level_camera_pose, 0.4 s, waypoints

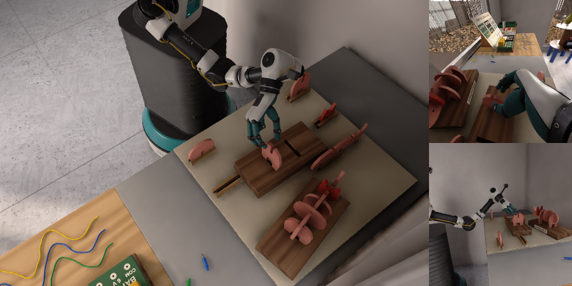R 134 851 524, 33 74 -58, -87 0 -50, 32, tips 15 23 124, 24 71 126, 7 70 125, -9 39 62, -21 37 58. Base. Camera 1008, -3 85 52, 100 3 0
R533713381533574442413500450032t500500500i500500500m500500500r500500500l500500500 B500500500

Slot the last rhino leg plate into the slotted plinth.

R533709381533575442413500450032r500500503l500501501
